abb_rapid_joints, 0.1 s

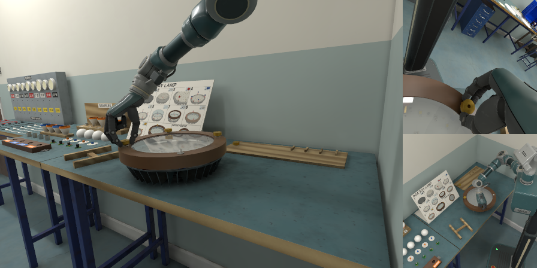R joints 63 56 -98 109 105 -60 -87, 333 -127 101, -1 -1 -100, -61 79 0, 18, tips 14 30 124, 24 62 125, 6 64 125, -10 40 60, -21 40 55. Torso joints 822. Base. Camera -259 -481 249, 96 21 -21, 21 -98 -5
MoveAbsJ [63.5,56.5,-97.9,109.3,104.9,-59.9,-87.2], vmax, fine, tool0;
g_MoveTo 17.9;
Set_thumb [14.4,29.9,123.7];
Set_index [23.8,62.1,125.2];
Set_middle [5.7,63.5,124.9];
Set_ring [-9.8,39.9,59.9];
Set_little [-21.1,39.5,54.6];
Set_torso [821.6];
Set_base [0.0,0.0,0.0];

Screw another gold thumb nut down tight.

MoveAbsJ [60.5,63.2,-97.7,115.0,99.0,-44.8,-66.9], vmax, fine, tool0;
g_MoveTo 3.0;
Set_thumb [16.5,39.9,121.7];
Set_index [22.8,57.0,123.7];
Set_middle [5.6,58.7,123.0];
Set_ring [-9.8,40.5,58.1];
Set_little [-21.1,40.5,52.9];
Set_base [0.2,0.0,0.0];
